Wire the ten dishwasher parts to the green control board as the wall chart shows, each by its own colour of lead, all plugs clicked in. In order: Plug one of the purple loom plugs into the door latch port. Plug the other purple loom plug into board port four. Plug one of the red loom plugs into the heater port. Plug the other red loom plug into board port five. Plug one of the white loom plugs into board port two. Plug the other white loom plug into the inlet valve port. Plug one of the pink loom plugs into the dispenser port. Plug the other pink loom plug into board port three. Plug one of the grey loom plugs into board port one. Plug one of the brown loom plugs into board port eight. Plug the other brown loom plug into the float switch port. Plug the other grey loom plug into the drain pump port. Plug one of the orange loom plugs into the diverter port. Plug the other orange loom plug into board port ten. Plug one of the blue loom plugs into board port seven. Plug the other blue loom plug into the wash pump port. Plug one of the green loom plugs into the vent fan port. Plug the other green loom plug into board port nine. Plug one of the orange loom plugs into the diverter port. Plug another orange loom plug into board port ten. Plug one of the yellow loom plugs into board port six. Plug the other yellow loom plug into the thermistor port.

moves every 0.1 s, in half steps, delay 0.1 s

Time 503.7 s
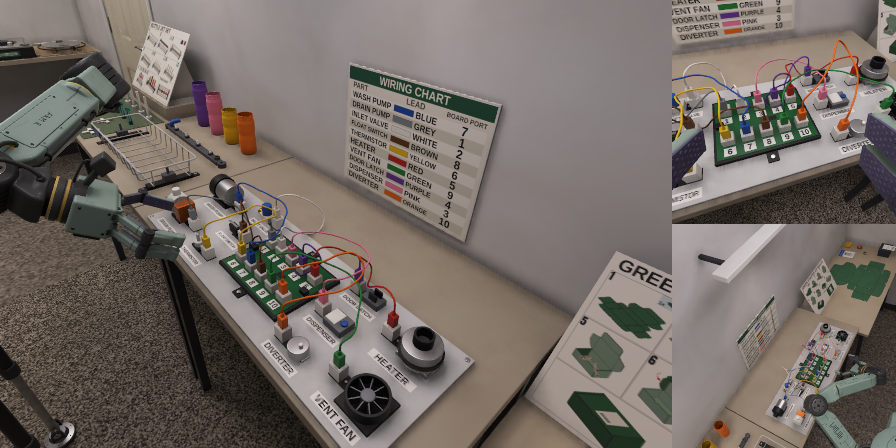C535 R429598384580550534539500408120e375560453

hold
hold
hold
hold
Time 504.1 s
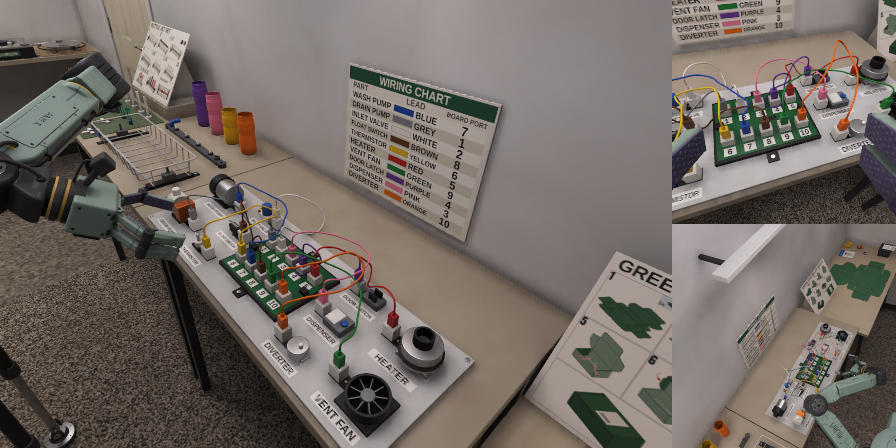C535 R429598384580550534539500408119e375560453

hold
hold
hold
hold
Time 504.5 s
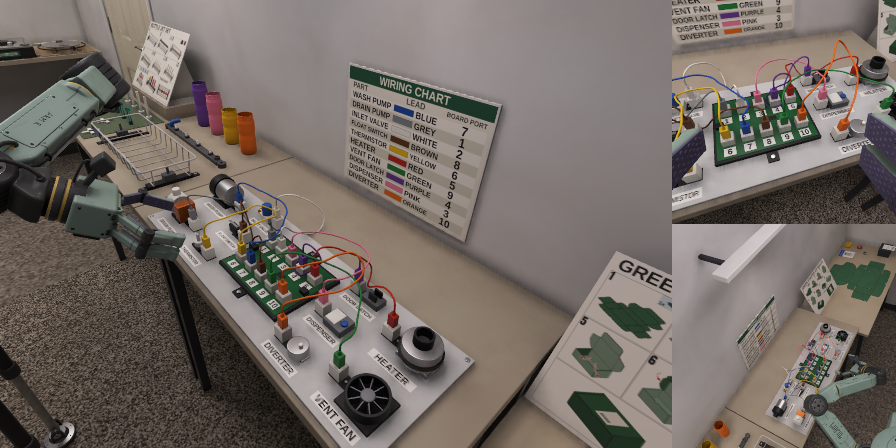C535 R429598384580550534540500408119e375560453

hold
